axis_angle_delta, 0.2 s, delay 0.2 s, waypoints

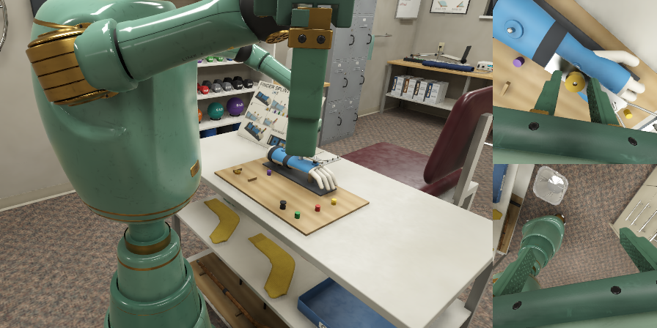R 397 -436 535, 0 0 -100, 0 -100 0, 110. L 402 484 135, 0 1 -100, 95 -32 -1, 34. Base. Camera 397 -725 620, -15 89 -42, 98 18 3

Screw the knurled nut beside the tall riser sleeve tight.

right position: 0.0 0.0 -0.1; rotation: 0.09 0.99 0.08 0.3
left position: 0.0 0.0 0.0; rotation: 0.00 -0.02 1.00 28.0; gripper: 1.4
base: 0.0 0.0 -0.1
